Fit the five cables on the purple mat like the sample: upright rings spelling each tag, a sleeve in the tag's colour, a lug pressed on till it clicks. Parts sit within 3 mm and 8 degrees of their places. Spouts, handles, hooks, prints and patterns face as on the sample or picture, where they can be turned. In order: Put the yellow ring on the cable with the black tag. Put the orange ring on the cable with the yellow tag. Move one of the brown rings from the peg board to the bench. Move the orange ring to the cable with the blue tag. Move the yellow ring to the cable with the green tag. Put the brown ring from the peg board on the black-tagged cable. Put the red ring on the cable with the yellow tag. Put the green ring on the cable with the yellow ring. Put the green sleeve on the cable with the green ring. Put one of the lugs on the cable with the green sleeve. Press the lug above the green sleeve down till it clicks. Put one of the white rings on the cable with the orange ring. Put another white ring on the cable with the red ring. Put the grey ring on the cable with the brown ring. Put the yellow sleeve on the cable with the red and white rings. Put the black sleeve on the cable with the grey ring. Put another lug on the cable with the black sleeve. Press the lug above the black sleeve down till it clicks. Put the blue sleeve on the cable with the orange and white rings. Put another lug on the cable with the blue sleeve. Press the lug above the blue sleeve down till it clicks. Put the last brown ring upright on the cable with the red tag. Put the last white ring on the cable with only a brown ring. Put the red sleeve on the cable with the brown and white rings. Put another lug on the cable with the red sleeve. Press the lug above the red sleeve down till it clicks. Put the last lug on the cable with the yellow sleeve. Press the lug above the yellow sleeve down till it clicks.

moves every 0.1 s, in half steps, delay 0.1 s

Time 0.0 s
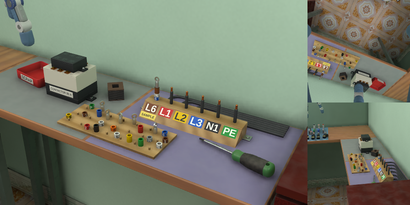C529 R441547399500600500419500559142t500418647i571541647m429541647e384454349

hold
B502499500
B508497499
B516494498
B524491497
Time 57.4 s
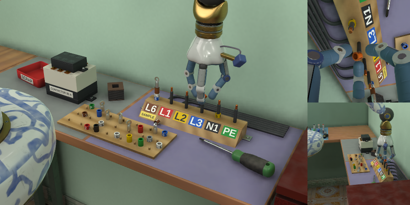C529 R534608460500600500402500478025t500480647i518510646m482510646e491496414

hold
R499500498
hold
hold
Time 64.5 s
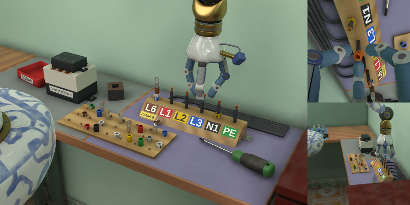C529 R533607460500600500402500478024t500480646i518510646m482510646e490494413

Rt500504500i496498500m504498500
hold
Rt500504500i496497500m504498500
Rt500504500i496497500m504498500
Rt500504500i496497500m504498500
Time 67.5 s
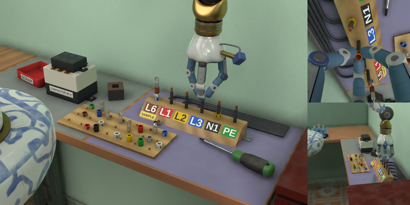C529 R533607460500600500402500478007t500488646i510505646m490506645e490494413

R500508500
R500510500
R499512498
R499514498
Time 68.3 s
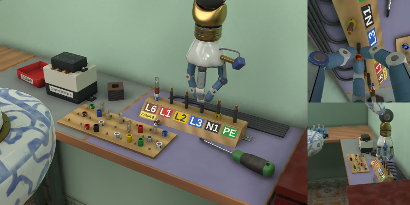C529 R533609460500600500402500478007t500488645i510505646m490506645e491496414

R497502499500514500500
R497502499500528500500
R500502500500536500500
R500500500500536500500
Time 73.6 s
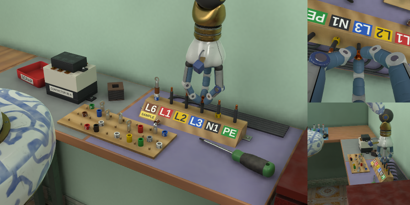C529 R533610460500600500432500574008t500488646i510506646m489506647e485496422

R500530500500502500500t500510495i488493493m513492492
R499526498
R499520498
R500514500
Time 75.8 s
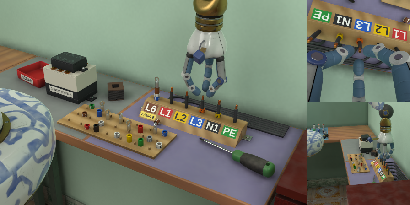C529 R534603460500600500434500575017t500483647i514508646m486508646e483492419

R542506473
R527508483
R510504494
hold
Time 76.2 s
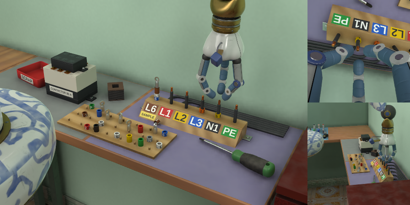C529 R542603455500600500434500575018t500483647i515508646m485508647e487494417

hold
R500512500
R500526500500502500500
R500536500
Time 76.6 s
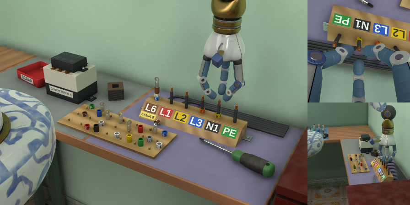C529 R542604455500600500434500575018t500483647i515508646m485508647e488495417

R500540500
R500540500
R500538500
R500526500
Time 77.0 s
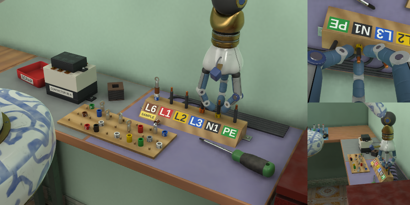C529 R542612455500600500435500576018t500483647i515508646m485508647e490500418

R500516500
R500506500
R500502500
hold
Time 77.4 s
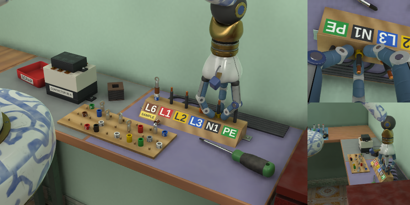C529 R543616455500600500435500576018t500483647i515508646m485508647e491502419

hold
Rt500505500i496498500m505497500
hold
Rt500505500i496498500m505497499
Rt500505500i496497500m506497499
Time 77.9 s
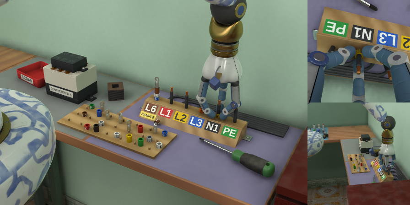C529 R542616455500600500435500576011t500487647i512507647m488507647e491502419

Rt500502499i497498499m504498498
Rt500506496i491495495m510494494
Rt500511493i485492490m516491490
Rt500513493i484491489m517490489
Rt500512494
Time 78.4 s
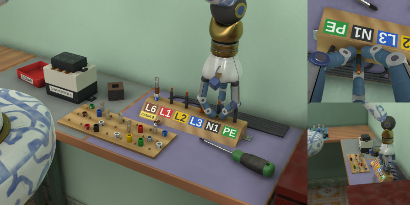C529 R542616455500600500435500576008t500488646i510506646m489506647e491502419

Rt500510495i488493492m514492491
R500496500t500508496i491494494m512494493
R500494500
R500486500
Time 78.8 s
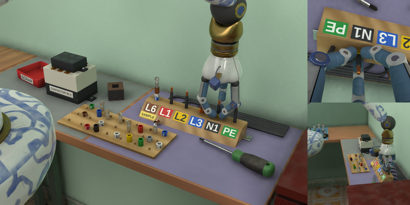C529 R542616455500600500435500576008t500488646i510506646m489505647e491502419

R500478500i490494494
R500472500
R500468500t500509495i488494493m513492492
R500466500t500511495i486493492m515491491
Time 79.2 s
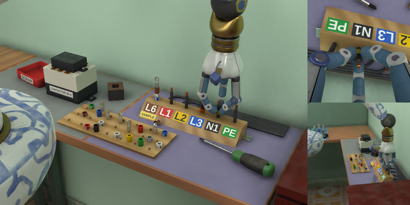C529 R543613455500600500435500576008t500488646i511506646m490506647e490500418

R499470498t500508496i490495494m512493493
R499478498t500508496i490495494m512493493
Ri489494493m512493492
R500490500
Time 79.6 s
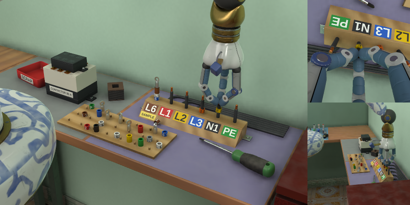C529 R542608455500600500435500576001t500491645i507504644m493504645e489497417

Rt500508495m512492491
hold
R499504498t500501500i497499499m502499499
Rt500496503i504503503m495503503
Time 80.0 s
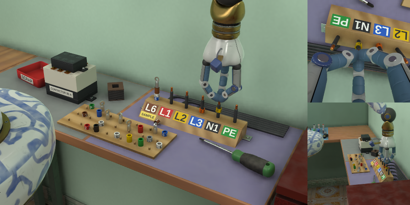C529 R542606455500600500435500576000t500493643i505503643m495502643e489496417

Rt500490503i509506503m491506503
hold
hold
Rm497502501
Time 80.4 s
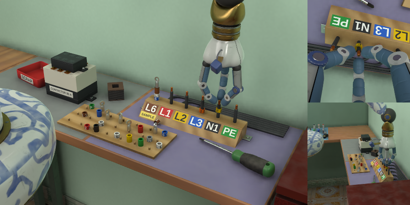C529 R542607455500600500435500576013t500484646i512507646m488507646e489496417

R500500500m498501500
Ri501500501
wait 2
R500506500
R500518500
R500526500
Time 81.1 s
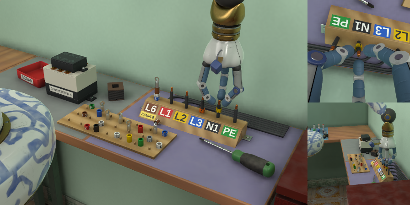C529 R542607455500600500435500576018t500483647i515508647m485508646e489497417

R500528500
R500522500
hold
hold
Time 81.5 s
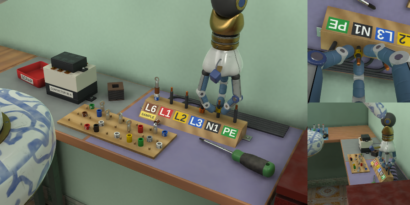C529 R542613455500600500435500576018t500483647i515508647m485509646e490500418

hold
Rt500505500i495497500m504498500
R500500500
R500500500500498500500t500505500i495497500m504498500
Rt500500499i494497499m504498500
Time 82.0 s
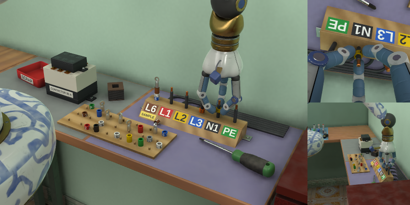C529 R542613455500600500435500576012t500486647i512507647m487507647e490500418

R500496500t500502500i498499499m501499500
R500494500t500507497i492495495m507496496
R500486500t500512494i486492491m512493492
R500480500t500514492i482490488m516491489
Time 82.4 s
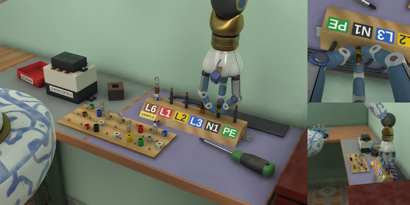C529 R542613455500600500434500575010t500487647i511506647m489507647e490500418

R500474500i483490489
R500476500
R500482500t500512494
R500490500m514491491
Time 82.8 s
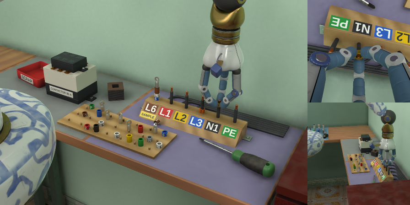C529 R542609455500600500434500575007t500488646i510506647m490506646e489497417

Re497500507
hold
hold
R500492500
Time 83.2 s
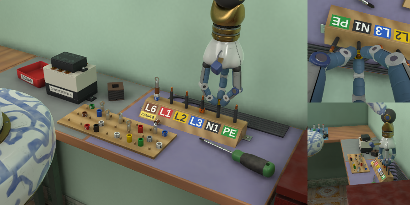C529 R542607455500600500434500575007t500488646i510506647m490506646e488497418

R500488500
R500486500
R500486500
hold
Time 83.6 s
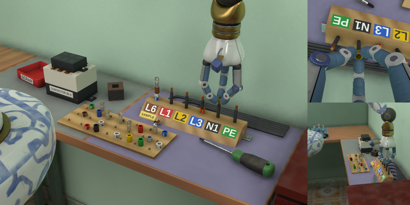C529 R542606455500600500434500575007t500488646i510506647m490506646e488496418

hold
hold
R500496500t500511495i486491491m512493493
R502490499t500508496i489493493m509495495
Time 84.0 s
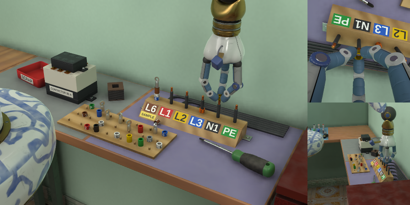C529 R542605455500600500434500575007t500488646i510506647m490506646e488495417

R517482489t500506497i492495495m506496497
R534482479t500505498i493496497m504497498
R544498472t500504498i495497497m503498498
R539514473t500503499i496497498
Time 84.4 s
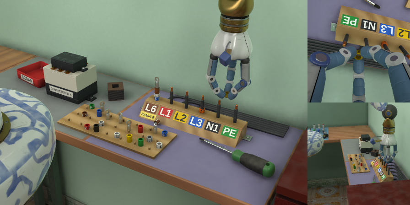C529 R547602452500600500434500575009t500488647i510506647m489506646e489495416

R525514484i497497498m503498499
R510506494t500502499i497498498m502499499
hold
Ri497498499
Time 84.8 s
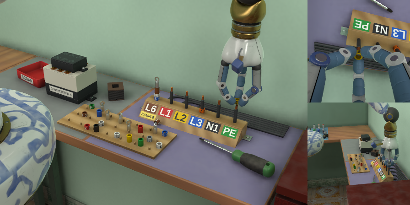C529 R551604449500600500434500575010t500487647i511506647m488507647e492499414

Rt500502499i498498499m502499499
R500502500500498500500
R500506500500494500500m501499499
R499508498
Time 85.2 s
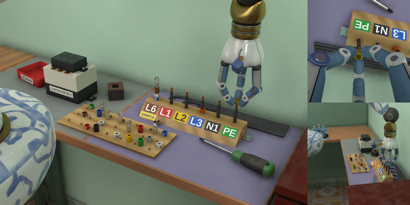C529 R551604449500600500433500575010t500487647i511506647m488507646e492499414

R499508498
hold
R500502500
hold
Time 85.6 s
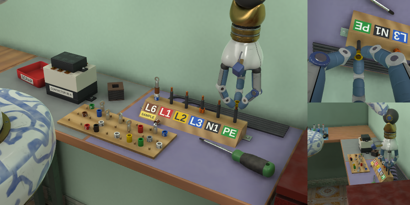C529 R551606449500600500432500573010t500487647i511506647m488507646e493499414

hold
Rm501499500
hold
R500502500
hold
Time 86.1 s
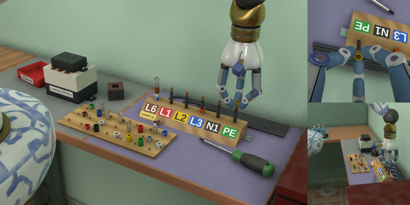C529 R551606449500600500432500574010t500487647i511506647m488507646e493499414

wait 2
Rt500504498i494497497m506497497
Rt500508496i490494494m510494494
Rt500511494i486492491m514492492
R500502500
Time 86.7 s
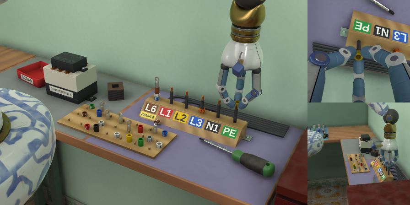C529 R551606449500600500432500574009t500488646i510506647m489506646e493499414

R500510500t500509496i489493494m511494495
R500518500t500507497i491494495m509495496
R500528500i490494495m510495495
R501536502t500509496i489493494m511494494
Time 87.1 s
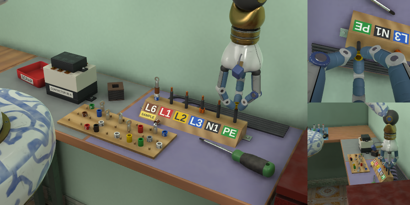C529 R551607449500600500432500574008t500488646i510506646m489506646e493500414

R501538502i487492493m513493493
R500536500t500510495i486492492m513492492
R500530500
R500522500m512492493
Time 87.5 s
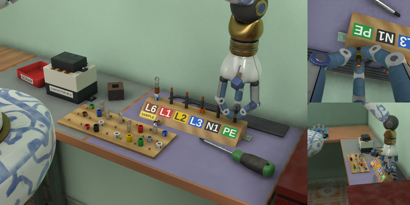C529 R552614449500600500432500574007t500488646i510505647m490506646e495505415

R500514500
hold
hold
R500502500t500505498i493496497m507496497
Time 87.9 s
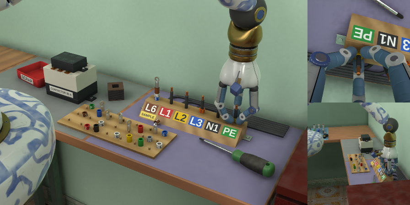C529 R551617449500600500432500574007t500488646i510505646m489506646e496506416

R500498500t500499500i500500501m501500500
Ri501500500m499500500
Rt500498500i501501500m499501500
Ri502501499m498501499
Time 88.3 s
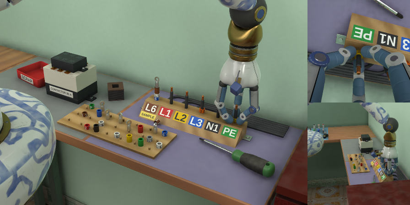C529 R551616449500600500432500574011t500486647i511506647m488507647e495506415

Rt500497499i502501499m498501499
Ri502501499
R500494500t500498500i503501500
R500474500m499501501
R500452500i501501501
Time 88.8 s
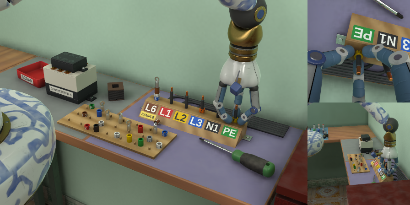C529 R552616449500600500432500574016t500484646i513507646m486508646e495506415

R500438500
R494436502i500501500
R467454507500496500500
R438478514498492501500
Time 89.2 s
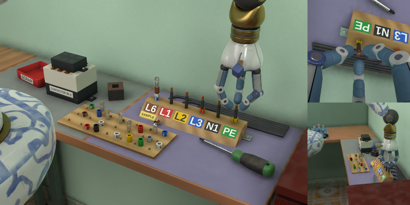C529 R551605449501600500432500574018t500483646i515508647m485509647e493499414

R413494520498486501500
R398502522501480502500
R391508522501476502500e452458514
R394512523498474501500
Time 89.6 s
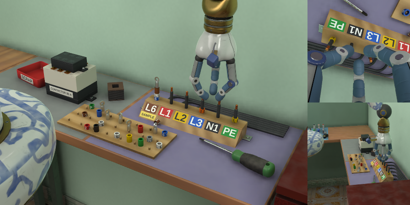C529 R535602453501600500426500567018t500483646i515509646m485509647e484489415

R394514523498474501500
R394514523501476502500
R392514521501476502500
R392516524498476501500
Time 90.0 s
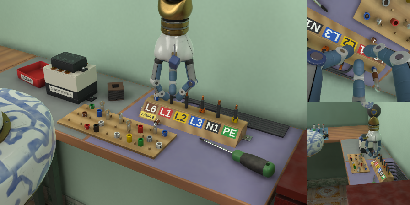C529 R512605457500600500415500552018t500483646i515509646m485509647e475482418

R392518524498476501500
R394520523500476500500
R395522522501474502500
R396524523501474502500
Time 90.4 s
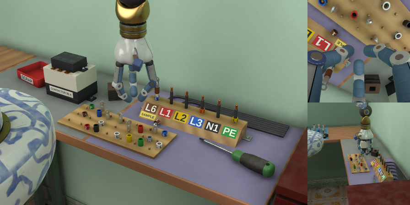C529 R490609462501600500407501537018t500483646i515509646m485509647e466480423

R396526523500476500500
R400528521500480500500
R418530517498486501500
R443530510499492503500
